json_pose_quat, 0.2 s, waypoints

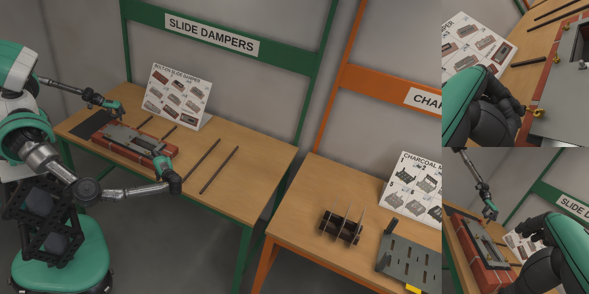R 475 -301 238, -1 65 -76, 0 76 65, 96, tips 15 -8 124, 21 102 125, 4 103 125, -13 103 121, -27 98 105. L 476 285 95, 28 -21 -94, -89 31 -33, 0, tips 21 -44 80, 18 -47 124, 6 -44 75, -10 -40 66, -22 -39 59. Base. Camera 120 -1430 1397, 39 64 -66, 88 -46 8
{"right": {"position": [0.475, -0.301, 0.238], "rotation": [0.006, 0.002, -0.938, -0.345], "gripper": 0.096, "thumb": [0.015, -0.008, 0.124], "index": [0.021, 0.102, 0.125], "middle": [0.004, 0.103, 0.125], "ring": [-0.013, 0.103, 0.121], "little": [-0.027, 0.098, 0.105]}, "left": {"position": [0.476, 0.285, 0.095], "rotation": [0.056, -0.563, 0.808, -0.166], "gripper": 0.000, "thumb": [0.021, -0.044, 0.080], "index": [0.018, -0.047, 0.124], "middle": [0.006, -0.044, 0.075], "ring": [-0.010, -0.040, 0.066], "little": [-0.022, -0.039, 0.059]}, "base": [0.000, 0.000, 0.000]}

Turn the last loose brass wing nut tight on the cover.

{"right": {"middle": [0.004, 0.104, 0.125], "ring": [-0.012, 0.104, 0.122], "little": [-0.028, 0.102, 0.103]}, "left": {"position": [0.470, 0.283, 0.084], "rotation": [0.056, -0.562, 0.808, -0.165], "index": [0.017, -0.048, 0.125]}}
